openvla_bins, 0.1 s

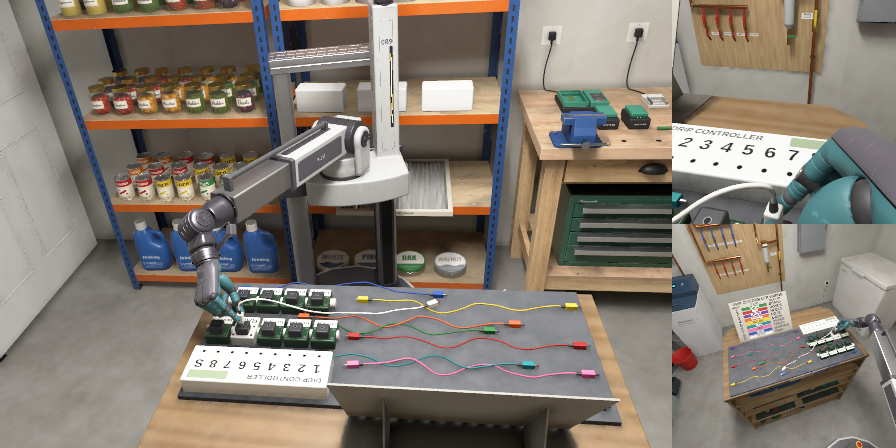R -221 203 1265, 63 73 26, -27 52 -81, 0, tips 16 41 121, 16 62 122, 7 33 70, -8 28 64, -17 31 56. Base. Camera 925, -7 -84 -54

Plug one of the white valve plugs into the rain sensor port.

128 129 129 128 128 128 1 128 128 128 128 128 128 128 128 128 128 128 128 128 128 128 128 128 128
